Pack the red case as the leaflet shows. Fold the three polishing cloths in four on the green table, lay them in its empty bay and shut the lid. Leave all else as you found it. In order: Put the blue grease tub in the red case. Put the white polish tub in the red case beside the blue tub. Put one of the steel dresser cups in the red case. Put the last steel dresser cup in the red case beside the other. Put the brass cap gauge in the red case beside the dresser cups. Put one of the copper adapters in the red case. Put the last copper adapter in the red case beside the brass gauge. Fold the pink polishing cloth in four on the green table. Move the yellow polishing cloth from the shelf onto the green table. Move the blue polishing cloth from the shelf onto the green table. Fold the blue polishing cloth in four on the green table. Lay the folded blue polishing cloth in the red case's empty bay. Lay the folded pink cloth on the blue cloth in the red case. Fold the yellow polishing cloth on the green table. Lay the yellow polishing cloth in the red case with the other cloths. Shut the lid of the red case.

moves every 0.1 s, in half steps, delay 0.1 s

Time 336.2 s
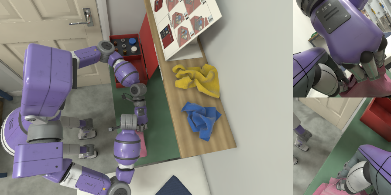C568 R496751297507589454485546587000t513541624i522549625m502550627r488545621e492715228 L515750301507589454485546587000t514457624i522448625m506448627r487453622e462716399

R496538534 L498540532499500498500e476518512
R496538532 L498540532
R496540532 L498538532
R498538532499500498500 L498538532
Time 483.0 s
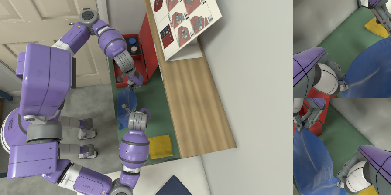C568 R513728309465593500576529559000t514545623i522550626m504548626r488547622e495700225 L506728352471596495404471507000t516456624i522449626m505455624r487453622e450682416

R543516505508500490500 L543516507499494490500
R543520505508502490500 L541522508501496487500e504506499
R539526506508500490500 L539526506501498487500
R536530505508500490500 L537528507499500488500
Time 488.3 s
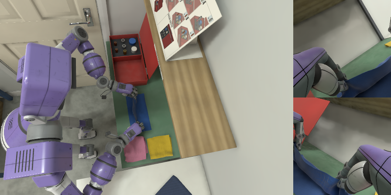C568 R515768309536580548568442545000t514545623i522549625m504548626r488547622e450742207 L508768353557581487418558506000t516457624i522450626m505455624r487453622e424715420

hold
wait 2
R498502499502500499500 L498500499499500498500
R494504500 L496504499
R489506499503500497500 L491506498499500496500
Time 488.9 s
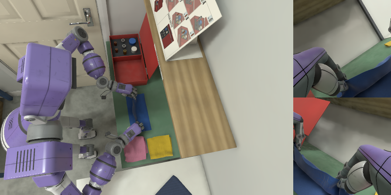C568 R514768309536580549568442545000t514545623i522549625m504548626r488547622e449742207 L508768353557581487419558506000t516457624i522450626m505455624r487453622e423715420

R487508497503500495500 L487508497500500494500
R484510496503500495500 L485510498500500494500
R483510496505500495500 L485512498498500494500
R483510496505500495500 L485512498498500494500
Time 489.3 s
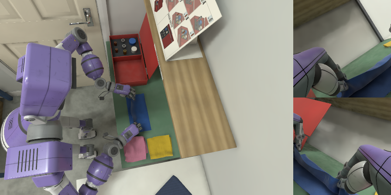C568 R511770309539577551565438543000t514545623i522549625m504548626r488547622e442745207 L505770352561578487422562506000t516457624i522450626m505455624r487453622e421717420

R485510498505500495500 L485510498500500494500
R489508499 L489508499
R493506498 L494506500499500498500
hold
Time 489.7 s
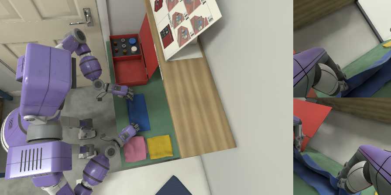C568 R509772308541575552564436542000t514545623i522549625m504548626r488547622e437746208 L503772352563577487423564506000t516457624i522450626m505455624r487453622e420718419

L498500501
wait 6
Ri496476487
Rt505529484i497480490m501491494r500503500 Lt504469483i497520490m500505496r500497500
Rt503508495i499498498m500504498r499511501 Lt501490495i499505497m500493500r500492500
Rt501488501i500513501m501511499r500515501 Lt500511500i500489499m500482501r500487500
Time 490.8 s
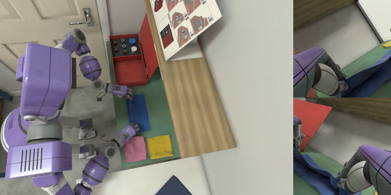C568 R509772308541575552564436542000t513545623i522550626m503548625r488549622e437746208 L502772352563577487423564506000t515456624i522449626m504455623r487451621e420718419

Rt501482502i500515501m500517501r500515500 Lt499517501i501486500m500485501r500485501
Rt501479502i499515499m501516500r501508499 Lt499519501i499485499m501483501r500488500
Rt501490501i499507499m501509500r500505499 Lt500509501i499492500m500492501
Rt500498500i500502499m501502500 Lt500502500i499499500m500497501
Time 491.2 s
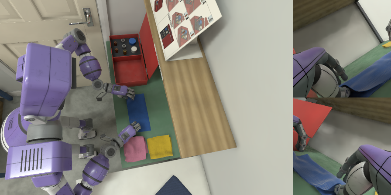C568 R509772308541575552564436542024t515527624i521566625m504566625r488565622e437746208 L502772352563576487423564506024t515473624i522434625m504435625r487435622e420718419

Ri500499500 Lt500499500
hold
Rt500501500 Lt500499500
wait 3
R495498495 L496498499
R491494490500498500500 L489494499
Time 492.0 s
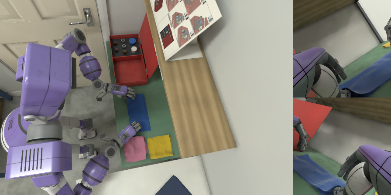C568 R508771308541575552564436542023t515528624i521566625m504566625r487567622e436746207 L502771352563576487423564506023t515472624i521434625m504434625r487433621e420718420

R487490483498496501500 L481490499501500502500
R483486475497496503500 L477486498501502504500
R483482475495494505500 L476480494502504508500
R489476480493490506500 L480476493503508510500
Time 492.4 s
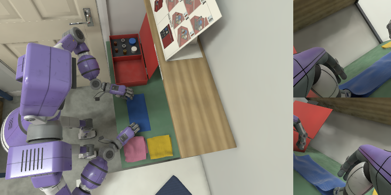C568 R505769303537577552564438546023t515528624i521566625m504566625r487567622e437741201 L497768352561578487422562507023t515472624i521434625m504434625r487433621e417715421

R499470488487486507500 L490472494505514513500
R505468495484484510500 L500468494508520516500
R510466497483482513500 L504466493511522518500
R512464499483482513500 L506464490511524518500
